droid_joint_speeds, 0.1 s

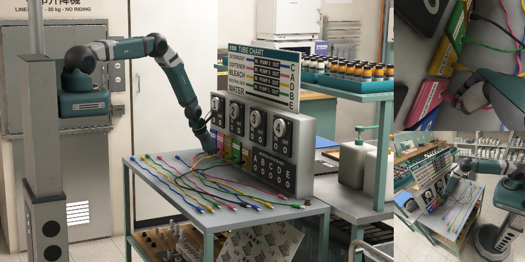R joints -18 77 75 3 130, 689 225 51, 51 65 -56, 0 -65 -76, 0, tips 14 36 124, 16 53 126, 7 44 64. Torso joints 880. Camera -389 -2023 707, 40 89 -22, 91 -41 0

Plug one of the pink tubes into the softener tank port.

[0.00, 0.06, -0.17, 0.10, 0.04, 1.00, 0.000, 0.000, 0.000, 0.000, 0.000, 0.000, 0.000, 0.000, 0.000, 0.000]
